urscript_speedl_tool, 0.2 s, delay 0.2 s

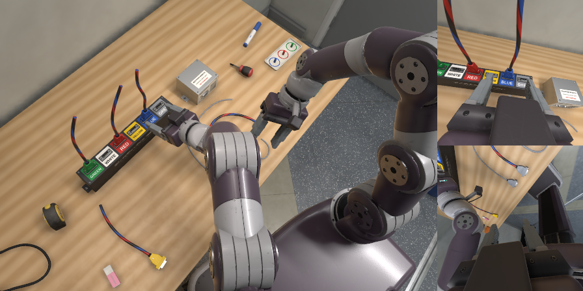R 192 771 362, -31 88 -36, 95 30 -7, 54. L -80 898 476, -66 50 57, 65 -1 76, 70. Camera 1065, 9 91 40, 100 -10 0

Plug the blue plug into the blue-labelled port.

speedl(in_tool([0.001, -0.001, 0.001, 0.00, 0.00, 0.00]), a=5) # right
rq_move(109) # right
speedl(in_tool([0.006, -0.001, -0.032, 0.00, 0.00, -0.01]), a=5) # left
rq_move(64) # left
